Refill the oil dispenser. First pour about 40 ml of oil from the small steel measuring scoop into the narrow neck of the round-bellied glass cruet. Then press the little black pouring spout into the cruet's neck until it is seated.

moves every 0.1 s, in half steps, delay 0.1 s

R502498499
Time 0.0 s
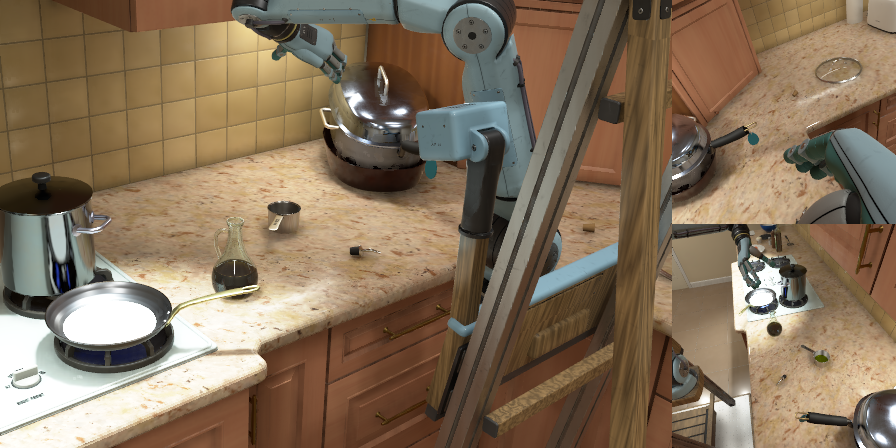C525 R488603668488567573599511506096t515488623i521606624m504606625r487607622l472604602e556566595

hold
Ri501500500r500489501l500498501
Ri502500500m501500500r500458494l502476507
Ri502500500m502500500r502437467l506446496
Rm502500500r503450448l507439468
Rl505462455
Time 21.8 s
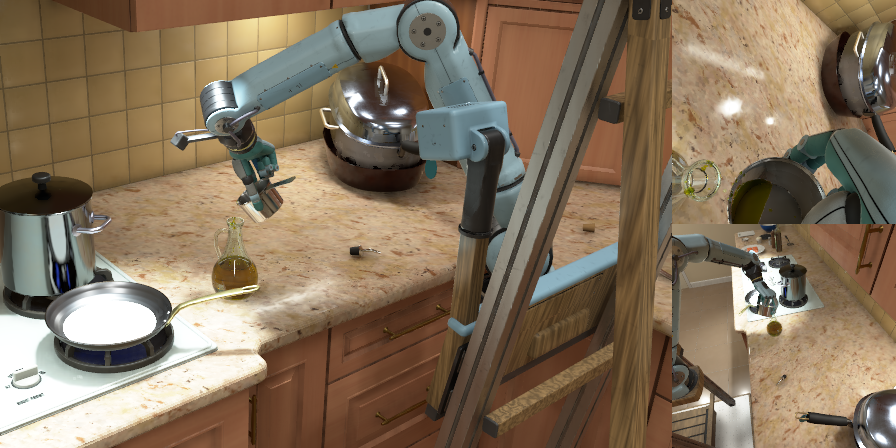C525 R469666645533594493501507600070t515504624i524589625m506589625r490543556l478541551e540572616

R506494499501500511500
hold
hold
hold
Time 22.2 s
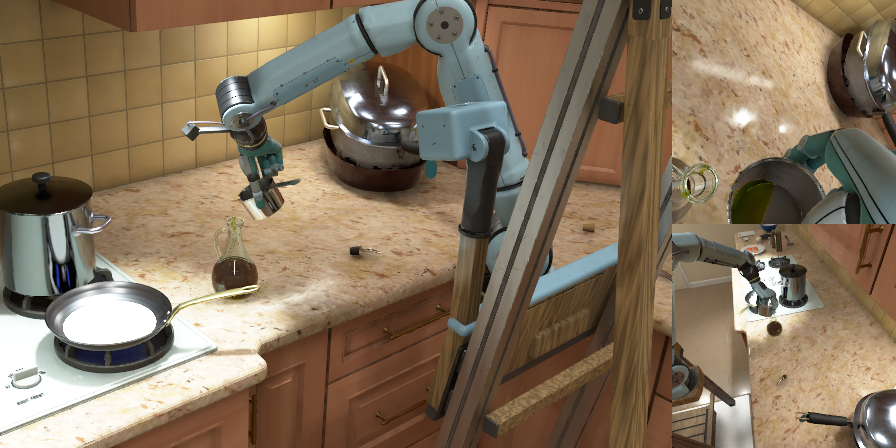C525 R469665645524597493500507600070t515504624i524589625m506589625r490543556l478541551e545570615

hold
hold
hold
hold
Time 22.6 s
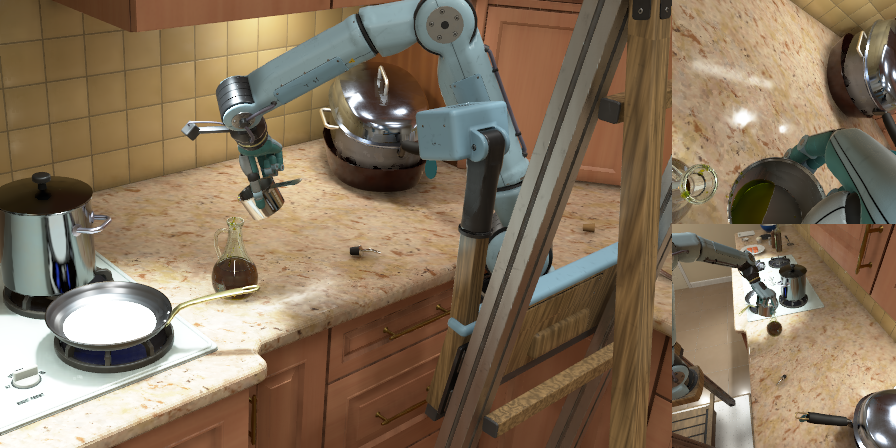C525 R469665646524597493500507600070t515504624i524589625m506589625r490543556l478541551e545570615

hold
hold
R502496510501500502500
R505494524502500505500
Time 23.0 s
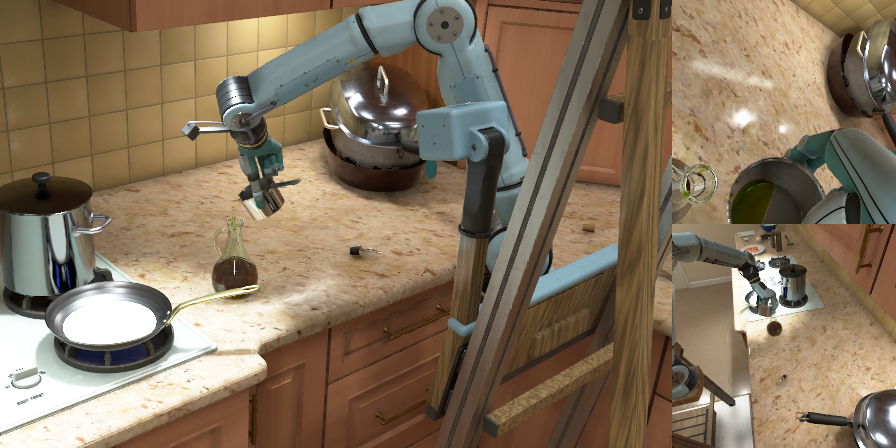C525 R469665646524597493500507600070t515504624i524589625m506589625r490543556l478541551e545570615

R509492549506502513500
R511492568507508516500
R514494584510516522500
R515500594511522524500
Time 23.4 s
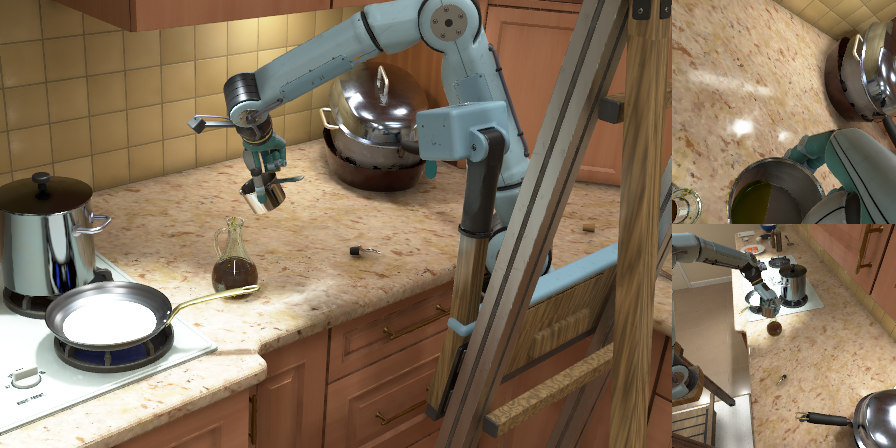C525 R470664653518598495502504600070t515504624i524589625m506589625r490543556l478541551e547569616

R516508598512528525500
R516514598512532525500
R516518594512536525500
R515522590512538525500
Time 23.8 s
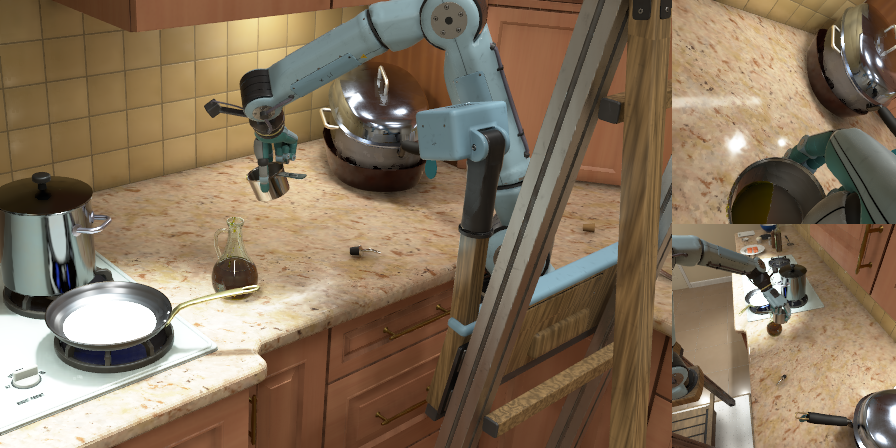C525 R472665671503600500518499598070t515504624i524589625m506589625r490543556l478541551e549568619

R515528590509538524500
R514532588509538524500
R514538588506538523500e467520524
R513540586506538523500
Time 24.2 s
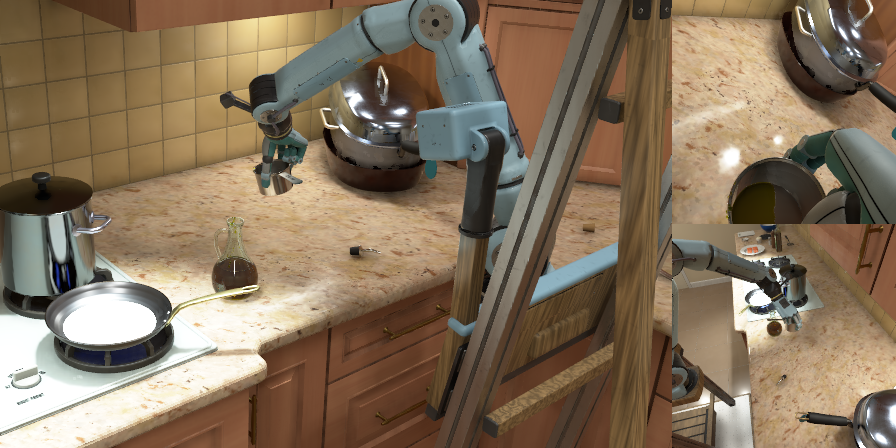C525 R474671687489599507540498592070t514504624i524589625m506589625r490543556l478541551e545571624

R514546584505538524500
R513550582504540523500
R512558578502540519500
R511564576500542515500
